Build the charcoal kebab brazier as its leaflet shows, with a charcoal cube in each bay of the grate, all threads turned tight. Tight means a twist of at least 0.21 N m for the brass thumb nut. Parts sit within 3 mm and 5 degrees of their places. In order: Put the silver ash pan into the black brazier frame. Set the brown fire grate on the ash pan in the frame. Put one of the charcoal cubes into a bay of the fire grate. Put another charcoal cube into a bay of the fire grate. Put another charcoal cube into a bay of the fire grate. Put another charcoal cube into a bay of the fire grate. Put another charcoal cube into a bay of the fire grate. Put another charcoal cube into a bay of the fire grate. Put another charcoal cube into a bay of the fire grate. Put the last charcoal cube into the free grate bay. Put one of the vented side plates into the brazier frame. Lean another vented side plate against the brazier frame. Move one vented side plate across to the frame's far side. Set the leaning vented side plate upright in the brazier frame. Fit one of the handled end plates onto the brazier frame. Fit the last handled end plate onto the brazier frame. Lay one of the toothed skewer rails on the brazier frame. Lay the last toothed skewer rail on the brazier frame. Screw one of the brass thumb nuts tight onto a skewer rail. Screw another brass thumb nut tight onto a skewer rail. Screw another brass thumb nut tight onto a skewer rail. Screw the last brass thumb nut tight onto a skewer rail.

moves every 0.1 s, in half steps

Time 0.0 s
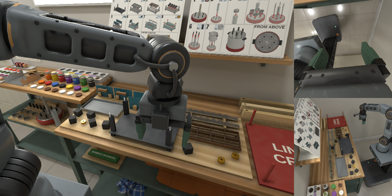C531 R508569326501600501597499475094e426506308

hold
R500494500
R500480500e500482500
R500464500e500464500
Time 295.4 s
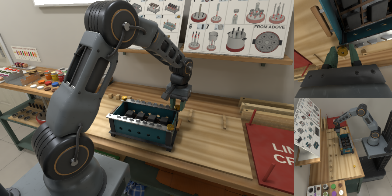C531 R531602405501600501412500547033e479508353

R500502500500408500500
R500500500500392500500
R500500500498388500500
R500500500498388500500
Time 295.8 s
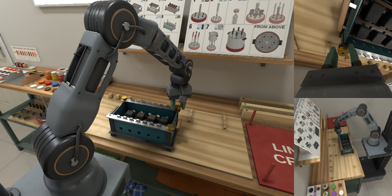C531 R531602404501600500403501475033e479508353

R500500500500388502500
R500500500500388502500
R500500500500388500500
R500500500500388500500
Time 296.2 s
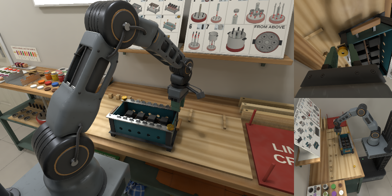C531 R531602405501600501452501412033e479508353

R500500500500388500500
R500500500500388500500
R500500500500388500500
R500500500500388500500
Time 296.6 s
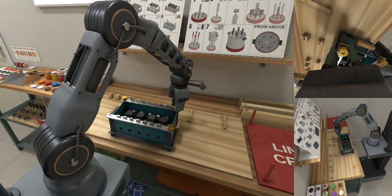C531 R531602405501600501532501405033e479508353

R500500500500388500500
R500500500500388500500
R500500500500388500500
R500500500500388500500
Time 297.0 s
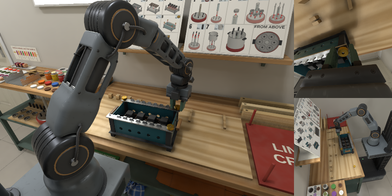C531 R531602405501600501591500459033e479508353

R500500500500388500500
R500500500500390500500
R500500500500388500500
R500500500500388500500
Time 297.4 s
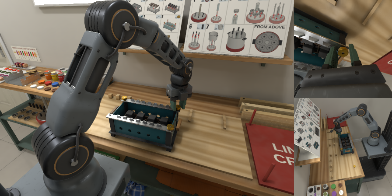C531 R531602405500600501592499539033e479508353

R500500500500388500500
R500500500500388500500
R500500500500388500500
R500500500500388498500
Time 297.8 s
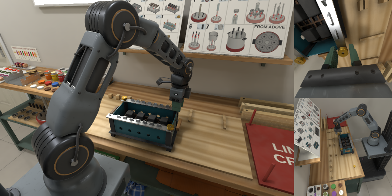C531 R531602404500600501543499590033e479508353

R500500500500388498500
R500498500500388500500
R500498500500396500500
R500500500500434500500
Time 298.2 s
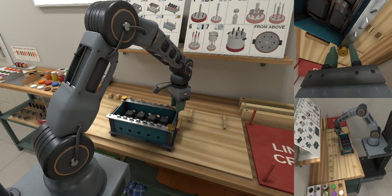C531 R531602405500600501455500589033e479508353

R500500500500476500500
R500500500
R500500500500500500500
R500500500500500500483
R500500500500502500500
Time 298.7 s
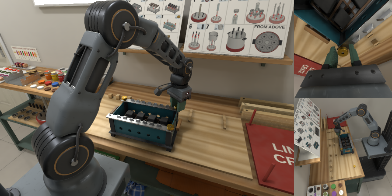C531 R531602405500600501446500584033e479508353

R500500500500504500500
R500500500500512500500
R500500500500526500500
R500500500500560500500
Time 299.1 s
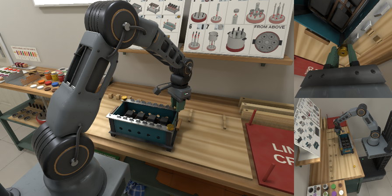C531 R531602404500600501459500591027e479508353

R500500500500592500500
R500500500500608500500
R500500500500612500500
R500500500500612500500
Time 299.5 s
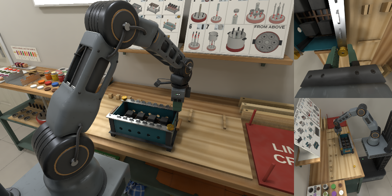C531 R531602404500600501526499597027e479508353

R500500500500612500500
R500500500500612500500
R500500500500610500500
R500500500500612500500
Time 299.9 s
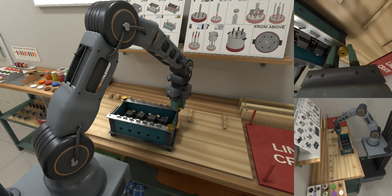C531 R531602404500600501593500538027e479508353

R500500500500612500500
R500500500500614500500
R500500500500612500500
R500500500500612500500
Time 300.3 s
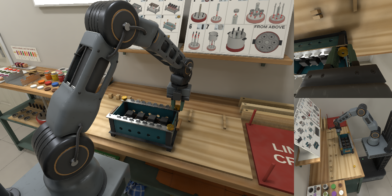C531 R531602404500600501590500457027e479508353

R500500500500612500500
R500500500500612500500
R500500500500612500500
R500500500500610500500
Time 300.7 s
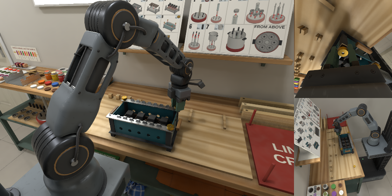C531 R531602404500600501530501404027e479508353

R500500500500610500500
R500500500500612500500
R500500500500614500500
R500500500500612500500
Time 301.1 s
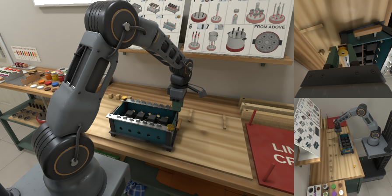C531 R531602404501600501450501413027e479508353

R500500500500612500500
R500500500500612500500
R500500500500612500500
R500500500500612500500
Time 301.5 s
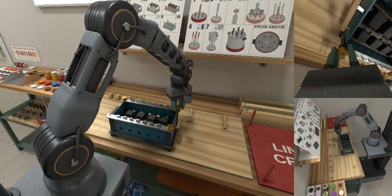C531 R531602404501600501403501477027e479508353

R500500500500612500500
R500500500500612500500
R500500500500604500500
R500500500500566500500
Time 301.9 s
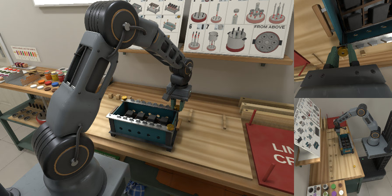C531 R531602404501600501411500546027e479508353

R500500500500524500500
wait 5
R500502500
hold
hold
R500502500500500500510
R500502500500498500506
R500502500500488500500
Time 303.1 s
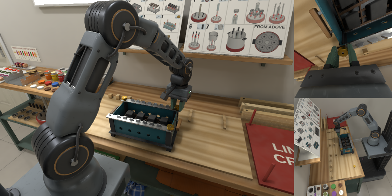C531 R531602404500600501416500554027e479508353

R500502500500474500500
R500502500500440500500
R500500500500408500500
R500500500500392500500
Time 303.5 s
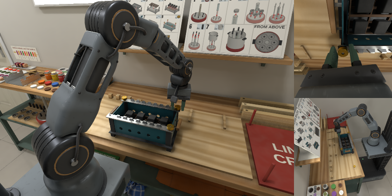C531 R531603404501600501401500516033e479508353

R500500500500388500500
R500500500500388500500
R500500500500388500500
R500500500500388500500
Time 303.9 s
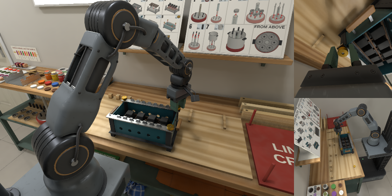C531 R531603404501600501428501431033e479508353

R500500500498388500500
R500500500498388500500
R500500500500388500500
R500500500500388500500
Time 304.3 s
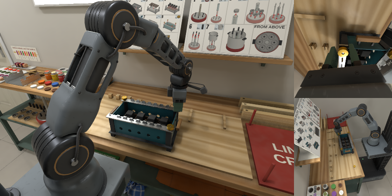C531 R531603405501600501491501400033e479508353

R500500500500388500500
R500500500500388500500
R500500500500390500500
R500498500500388500500
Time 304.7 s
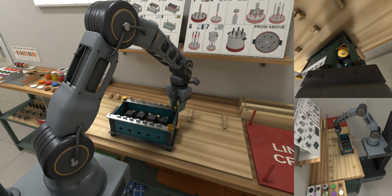C531 R531603404501600501567500426033e479508353

R500500500500388500500
R500500500500388500500
R500500500498388500500
R500500500498390500500
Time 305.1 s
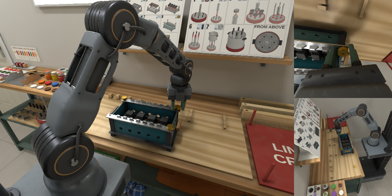C531 R531603404501600501600499509033e479508353

R500500500500388500500
R500500500500388500500
R500500500500388500500
R500500500500388500500
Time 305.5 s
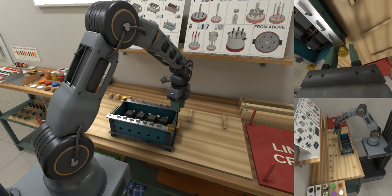C531 R531603405500600501561499579033e479508353

R500500500500388500500
R500500500500388500500
R500500500500390500500
R500500500500388500500
